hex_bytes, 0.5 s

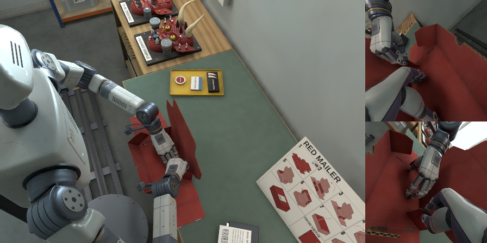R -11 1119 461, 29 95 13, 2 -14 99, 0, tips 16 44 121, 16 55 124, 7 45 63, -10 43 56, -22 42 51. L -80 1166 565, 13 99 4, -45 2 89, 96, tips 15 10 124, 21 -101 125, 3 -103 125, -13 -103 122, -28 -102 103. Camera 1181, 0 84 54, 100 0 0

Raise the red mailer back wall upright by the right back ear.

7FF800800800800800FFF8008008008008008008008008008008008008008008007BE82E62C8147F98040E17F383B7F88027C07F77FD7BD8078007F38007FF7EA7EF
